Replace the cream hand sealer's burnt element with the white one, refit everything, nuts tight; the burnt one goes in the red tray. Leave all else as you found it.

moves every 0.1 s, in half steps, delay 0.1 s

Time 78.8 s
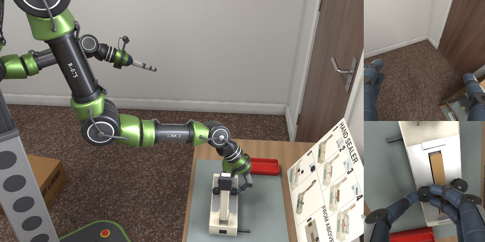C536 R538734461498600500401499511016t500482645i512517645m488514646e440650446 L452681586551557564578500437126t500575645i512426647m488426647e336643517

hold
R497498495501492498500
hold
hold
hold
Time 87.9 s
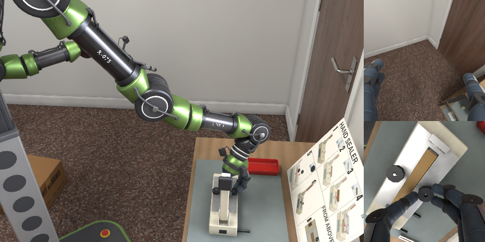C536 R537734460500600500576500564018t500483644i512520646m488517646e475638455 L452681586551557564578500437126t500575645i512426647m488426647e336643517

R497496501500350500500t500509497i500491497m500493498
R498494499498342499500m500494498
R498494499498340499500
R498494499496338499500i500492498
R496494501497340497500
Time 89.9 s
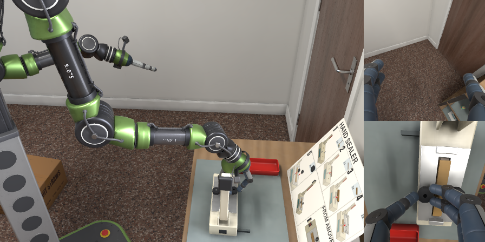C536 R538732460501600500400501497016t500482645i512517646m488515646e438651445 L452681586551557564578500437126t500575645i512426647m488426647e336643517

R498476499
hold
hold
hold
hold
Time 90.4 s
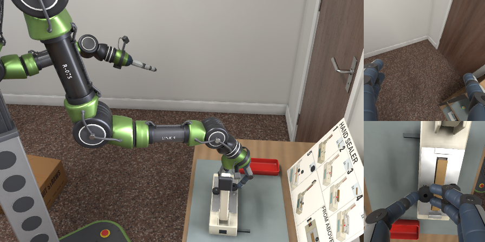C536 R538728460501600500400501497016t500483644i512517646m488515646e437651445 L452681586551557564578500437126t500575645i512426647m488426647e336643517

R492498525499502502500
R487500553499506502500
R478500589500510500500
R474500614500514500500
R471498631502516501500
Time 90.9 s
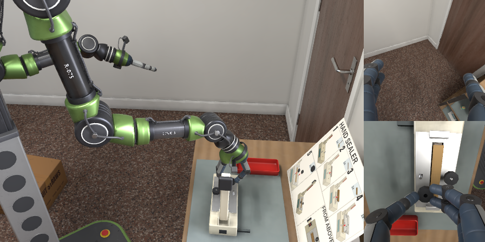C536 R535728471500600499400500501016t500483644i512517646m488515646e438651447 L452681586551557564578500437126t500575645i512426647m488426647e336643517

R469498637502518501500
R468498639502518501500
R467502636500518500500
R469514631500516500500
R471532617500514500500
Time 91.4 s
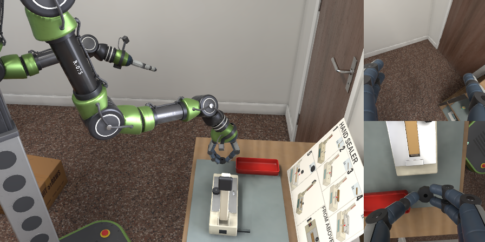C536 R530729498500600499401500513016t500483644i512517646m488515646e444649454 L452681586551557564578500437126t500575645i512426647m488426647e336643517

R480556582502510501500
R487574546
R494584519
R496580505
R497564501
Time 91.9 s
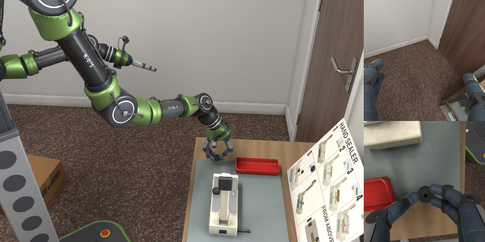C536 R527742508499600500402499517016t500483644i512517646m488515646e452646463 L452681586551557564578500437126t500575645i512426647m488426647e336643517

R496546499
R498526499
hold
hold
hold
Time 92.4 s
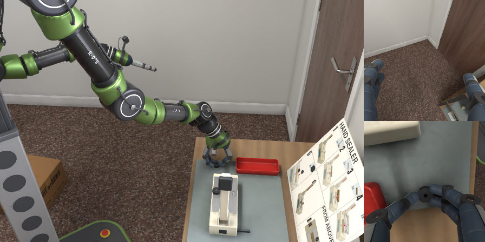C536 R527749508499600500402499517016t500483644i512517646m488515646e455644466 L452681586551557564578500437126t500575645i512426647m488426647e336643517

hold
hold
hold
R499500497
R501500498
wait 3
Rt500507498i500494498m500496499
Rt500502499i500498499m500499499
Rt500499500i500501500m500501500
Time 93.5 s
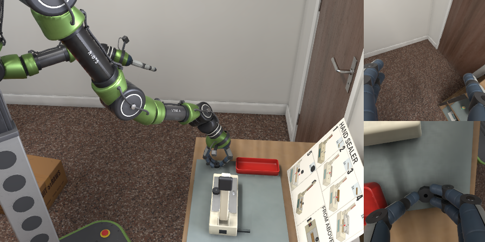C536 R528749508499600500402499517016t500483644i512517646m488516646e455644466 L452681586551557564578500437126t500575645i512426647m488426647e336643517

Rt500498500i500502500m500502500
Rt500497500i500503500m500503500
Rt500496500i500504500m500504500
Rm500504500
Rt500497500
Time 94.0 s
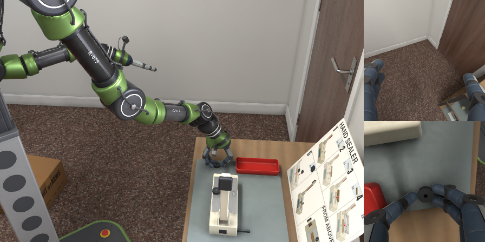C536 R528749508499600500402499517026t500478645i512522646m488520646e455644466 L452681586551557564578500437126t500575645i512426647m488426647e336643517

R499494497i500502500m500503500
R499472497t500498501m500502501
R499446497t500498501m500502501
R500418500
R497402495500506500500
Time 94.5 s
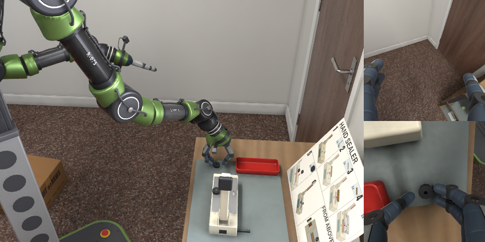C536 R528743508499600500402499517031t500475645i512523646m488524647e451646463 L452681586551557564578500437126t500575645i512426647m488426647e336643517

R497408478500528500500
R493426456500552500500
R493454437500576500500
R492476426500590500500
R492490420497596501500
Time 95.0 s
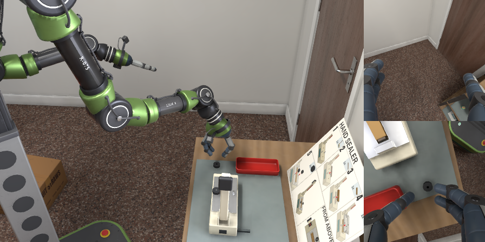C536 R527729500500600501413499549031t500475646i512524646m488524647e446648458 L452681586551557564578500437126t500575645i512426647m488426647e336643517

R493496418497600501500
R493498418497600501500
R493500418498600499500
R493500418498600499500
R491500417497600501500
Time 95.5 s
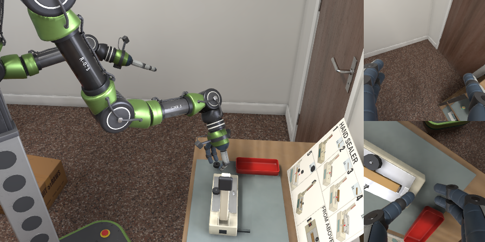C536 R525729485500600501463499593031t500475646i512524646m488524647e449648457 L452681586551557564578500437126t500575645i512426647m488426647e336643517

R491500417497600501500
R491500417497600501500
R493498418497598501500
R493498422499594502500
R492498432499580502500
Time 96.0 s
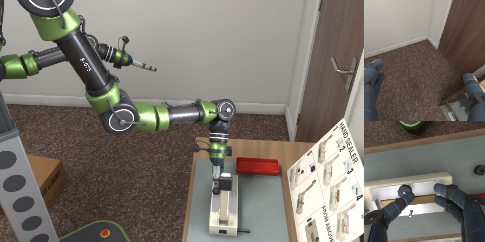C536 R524729470500600500522500597031t500475646i512524646m488524647e452647455 L452681586551557564578500437126t500575645i512426647m488426647e336643517

R492500447499562502500
R494498467500540500500
hold
hold
hold
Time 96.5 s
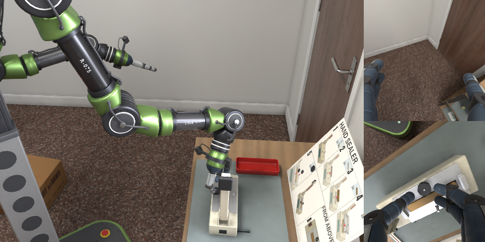C536 R523729462500600500555500584031t500475646i512524646m488524647e455647452 L452681586551557564578500437126t500575645i512426647m488426647e336643517

hold
R498510499498500499500
R496520499
R496528499
R496526499
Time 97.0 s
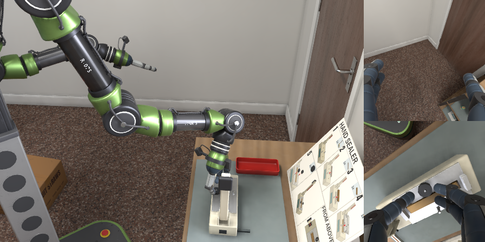C536 R523732462500600500555500584031t500475646i512524646m488524647e455647452 L452681586551557564578500437126t500575645i512426647m488426647e336643517

R498518499
hold
hold
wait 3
R498500499500498500500t500504500i500497501m500496500
Rt500505500i500490501m500495500
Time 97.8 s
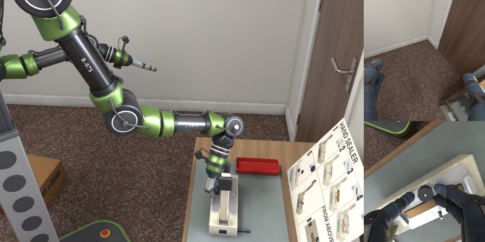C536 R523734462500600500555500584031t500475646i512524646m488524647e456646452 L452681586551557564578500437126t500575645i512426647m488426647e336643517

Rt500505500i500494500m500495500
R498500499t500505500i500494500m500495500
R498500499500498500500t500505500i500499499m500495500
R498500499500494500500t500504499i500495499m500497499
R498500499500482500500t500511495i500489496m500492497
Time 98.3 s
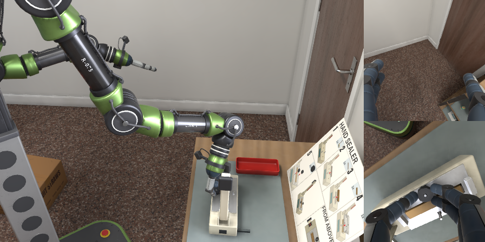C536 R523734462500600500554500584019t500482646i512518647m488517647e456646453 L452681586551557564578500437126t500575645i512426647m488426647e336643517

R498500499500466500500t500518491i500483493m500487494
R500498500500448500500t500518491i500483493m500487494
R500498500500430500500t500518492i500483493m500486494
R500498500500408500500i500483494m500486495
R500498500500388500500t500519492i500482493m500486495
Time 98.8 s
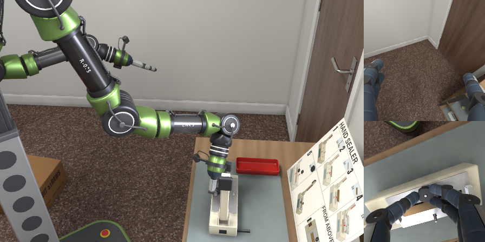C536 R523735462500600500527500596015t500484644i512516646m488515645e451648452 L452681586551557564578500437126t500575645i512426647m488426647e336643517

R500498500500374500500t500518492i500483493m500487495
R500496500498366499500t500519492i500482493m500486495
R500496500499364497500t500521490i500480492m500484494
R498496499501364498500t500524488i500478491m500482492
R497498501501364498500t500525487i500478490m500481492
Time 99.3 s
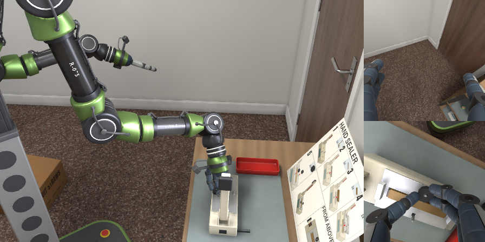C536 R524735462499600500445499584015t500484644i512516646m488515646e437651447 L452681586551557564578500437126t500575645i512426647m488426647e336643517

R497498501501366498500i500478490
R497498501501374498500
R496498499501384498500
R498496499501406496500
R498496499501438496500
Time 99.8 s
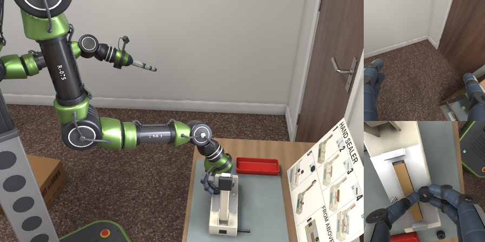C536 R524735462498600499401498513014t500484644i512515646m488515646e428651443 L452681586551557564578500437126t500575645i512426647m488426647e336643517

hold
hold
Rt500523489i500479491m500482492
Rt500520491i500481492m500484494
Rt500518492i500483493m500486494
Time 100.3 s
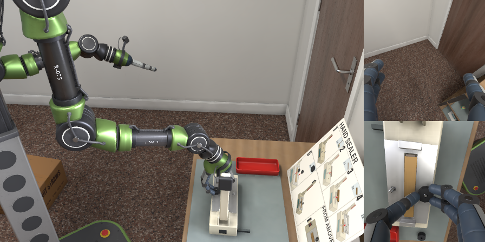C536 R524734462500600499400500493014t500484644i512516646m488515646e426651443 L452681586551557564578500437126t500575645i512426647m488426647e336643517

R499498497500502500500t500510496i500490496m500492497
R499496497500506500500t500501500i500499500m500499500
R497496497500522500500t500499500i500501500m500501500
R496496499500550500500t500498500i500502500m500502500
R497498497500578500500t500498499i500502499m500502499
R499498497500604500500
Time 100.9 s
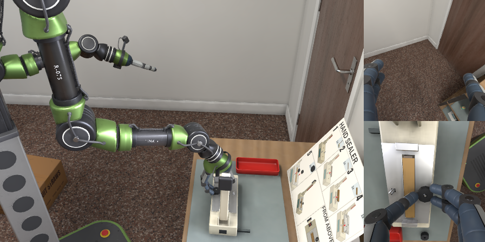C536 R523734462499600499400499503019t500481645i512517647m488517646e427651443 L452681586551557564578500437126t500575645i512426647m488426647e336643517

R499498497499626497500m500501500
R501498498499644497500i500501500
R503498499499656497500
R503498499497662497500t500502500
R500498500498662499500t500501500
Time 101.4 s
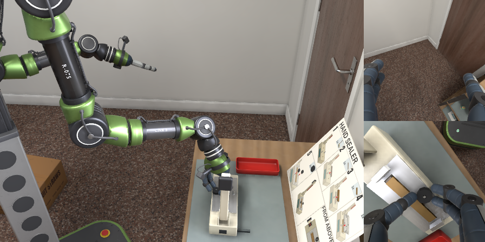C536 R523734462499600501443499582023t500479644i512519646m488519646e439650448 L452681586551557564578500437126t500575645i512426647m488426647e336643517

R498496499497662501500
R496496499497662501500
R496496499497640501500
R496496499499594504500
R496496499499550504500
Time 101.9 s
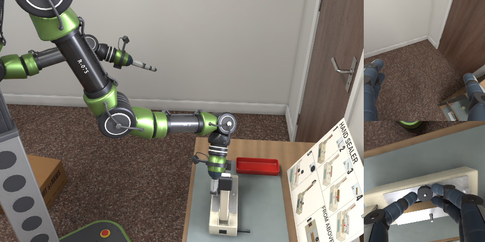C536 R523734462501600499542500591022t500480644i512519646m488519646e455647452 L452681586551557564578500437126t500575645i512426647m488426647e336643517

hold
Rt500501500
Rt500500501i500502501m500501500
hold
Rt500502501i500496500m500496500
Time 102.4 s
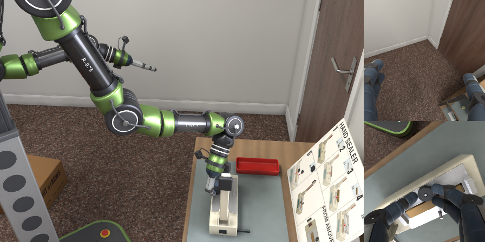C536 R523734462499600499555501584023t500480645i512521647m488520646e457646453 L452681586551557564578500437126t500575645i512426647m488426647e336643517

R498500499501496498500t500503501i500495500
R498500499501494498500t500500501i500498499m500499500
R498500499500488500500t500503499i500497499m500498499
R498500499500466500500t500506497i500495498m500496498
R500500500500424500500t500507497m500495498
R500498500502384501500t500508497i500493498m500494498
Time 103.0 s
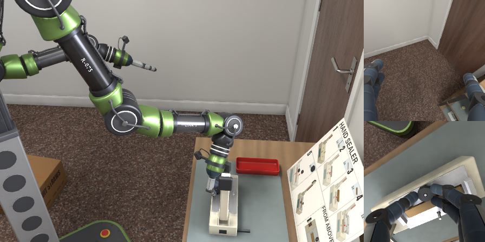C536 R523734462500600499545501589018t500482645i512518646m488517646e454647452 L452681586551557564578500437126t500575645i512426647m488426647e336643517

R500498500500358500500t500508497i500493498m500493498
R500498500500346500500t500510497i500492498
R498498499498342499500t500511496m500493498
R498498499498340499500
R498498499499340497500
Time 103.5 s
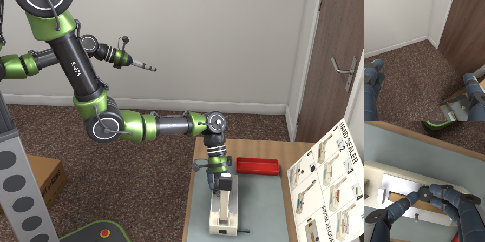C536 R523734462499600500464499593017t500483644i512517646m488516646e442650449 L452681586551557564578500437126t500575645i512426647m488426647e336643517

R498498499501346498500
R498498499501362496500
R496498499501378496500
R498498499501404496500
R499498497501438496500
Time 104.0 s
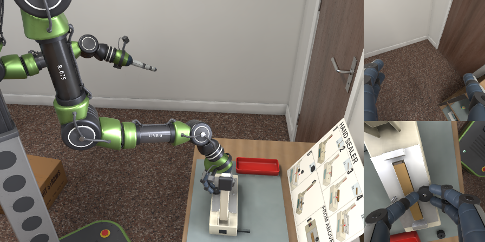C536 R523734462498600499401498513016t500483644i512516646m488516646e427651443 L452681586551557564578500437126t500575645i512426647m488426647e336643517

hold
hold
hold
hold
hold
